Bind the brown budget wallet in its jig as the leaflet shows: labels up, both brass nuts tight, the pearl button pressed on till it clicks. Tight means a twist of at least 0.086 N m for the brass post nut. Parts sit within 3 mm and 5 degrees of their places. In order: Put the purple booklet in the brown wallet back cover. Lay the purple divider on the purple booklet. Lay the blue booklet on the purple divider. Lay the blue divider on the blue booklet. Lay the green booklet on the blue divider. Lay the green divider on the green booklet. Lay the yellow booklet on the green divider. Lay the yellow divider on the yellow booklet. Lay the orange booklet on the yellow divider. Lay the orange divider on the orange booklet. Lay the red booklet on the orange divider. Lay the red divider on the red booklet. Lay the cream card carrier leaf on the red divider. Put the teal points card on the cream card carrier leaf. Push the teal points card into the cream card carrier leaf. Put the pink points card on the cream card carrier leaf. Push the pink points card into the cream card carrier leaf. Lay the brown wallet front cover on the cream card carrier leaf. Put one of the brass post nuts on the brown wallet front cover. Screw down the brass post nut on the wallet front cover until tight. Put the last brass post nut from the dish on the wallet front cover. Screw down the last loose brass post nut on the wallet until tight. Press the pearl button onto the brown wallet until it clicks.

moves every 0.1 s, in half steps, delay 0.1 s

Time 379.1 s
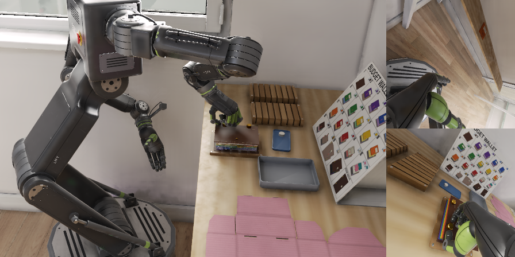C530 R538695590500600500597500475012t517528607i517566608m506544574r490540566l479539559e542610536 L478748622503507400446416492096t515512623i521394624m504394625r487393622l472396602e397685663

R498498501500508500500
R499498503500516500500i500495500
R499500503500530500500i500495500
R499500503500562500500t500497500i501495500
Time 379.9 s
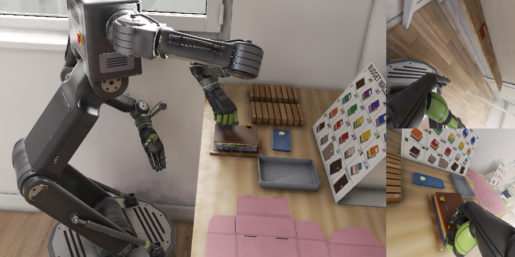C530 R538695590500600500551500414004t517532606i520558607m506544572r490540564l478539558e545615549 L478748622503507400446416492096t515512623i521394624m504394625r487393622l472396602e397684663

R498496505500612500500t504525484i503477484m500500497r500500497l501501498
R500496504500612500500m500500497l501501498
R500498504501612502500m500500497r500500497l500500498e495514476
R500498504501610502500i505476482m500500497l500500498
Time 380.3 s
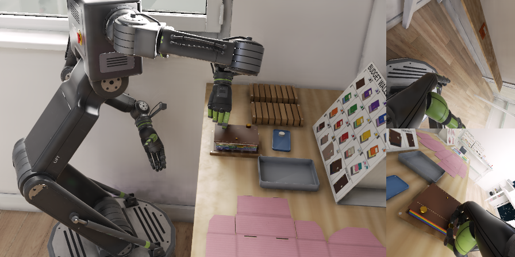C530 R538695590500600500481500402003t517534607i519559608m507544569r490540561l479540555e545617550 L478748622503507400446416492096t515512623i521394624m504394625r487393622l472396602e397684663

R501498504502610499500m500500497r500501497l500500498
R501498504502610499500
R501498504500610500500m500500497r500501498l500501498
R501498504500610500500
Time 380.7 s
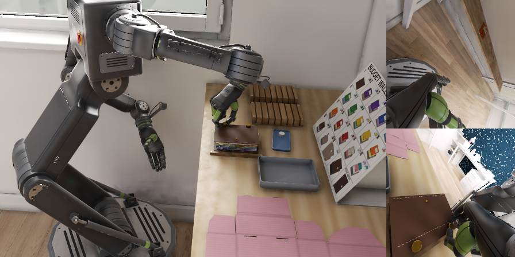C530 R538695591499600500410499457003t517534607i518559609m507544565r490541558l479541553e541620538 L478748621503507400446416492096t515512623i521394624m504394625r487393622l472396602e397684663

R503498503502612499500
R503498503502610499500m500501499r499501499
R503498501500608500500
R503498501500610500500
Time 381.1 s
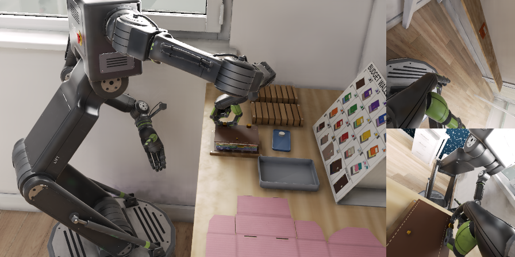C530 R538695591500600500404500529003t517534607i518559609m507544563r490541557l478541551e536620525 L478748621503507400446416492096t515512623i521394624m504394625r487393622l472396602e397684663

R503498501500610500500
R502498499500602500500
R502500499499594498500
R502498499500570500500
